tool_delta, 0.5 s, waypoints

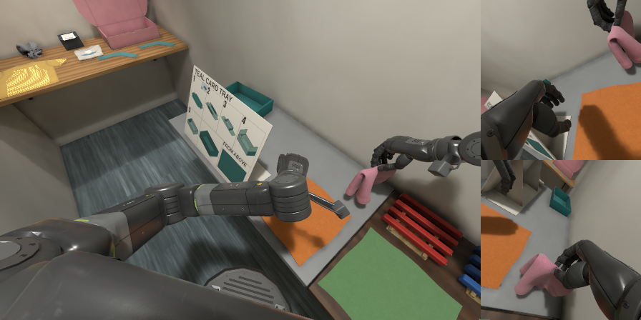R 417 476 341, -2 100 4, -48 -5 88, 1, tips 17 42 122, 23 59 126, 3 56 125, -13 51 121, -27 53 109. L 149 489 308, 3 96 28, -38 27 -88, 40, tips 15 -19 124, 21 -74 125, 4 -75 125, -13 -75 121, -27 -76 109. Base. Head 14 52. Camera 1442, 0 79 61, 100 0 0

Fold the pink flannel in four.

R496499527506500491499t502528485i497479491m501490495r500500500l500500500 L500500500500500500499t500500500i500500500m500500500r500500500l500500500 B500500500
